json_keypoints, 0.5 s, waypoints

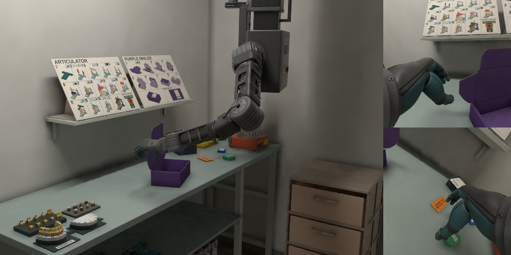R 268 -277 117, 4 3 -100, 95 -30 3, 86, tips 15 -4 124, 24 97 125, 6 97 125, -10 40 66. L 460 310 177, 39 -56 -73, -92 -16 -36, 39, tips 12 -19 124, 21 -72 125, 4 -73 125, -13 -73 122. Base. Camera -300 1972 671, 31 -93 -20, -95 -32 0
{"right": {"points": [263.1, -281.4, 237.0, 217.8, -261.6, 115.5, 318.8, -293.1, 118.8], "thumb": [15.0, -3.8, 124.3], "index": [24.1, 97.0, 125.5], "middle": [6.4, 97.1, 125.5], "ring": [-10.2, 40.3, 65.5]}, "left": {"points": [413.7, 376.9, 264.5, 433.5, 305.0, 166.0, 487.3, 314.6, 187.3], "thumb": [11.9, -19.0, 124.1], "index": [21.1, -72.2, 125.3], "middle": [4.5, -72.9, 125.5], "ring": [-12.5, -73.0, 121.9]}, "base": [0.0, 0.0, 0.000]}

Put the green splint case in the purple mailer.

{"right": {"points": [247.0, -309.3, 237.4, 204.0, -281.0, 116.9, 295.1, -333.3, 117.9], "thumb": [15.1, -3.0, 124.2], "index": [24.0, 97.5, 125.4], "middle": [7.2, 96.8, 125.8], "ring": [-10.3, 40.3, 65.6]}, "left": {"points": [419.5, 379.4, 263.3, 450.0, 303.9, 170.4, 501.5, 323.3, 189.9], "thumb": [11.7, -18.4, 124.0], "index": [21.5, -72.8, 125.5], "middle": [4.6, -73.1, 125.6], "ring": [-11.9, -73.4, 121.9]}, "base": [0.1, 0.5, 0.000]}
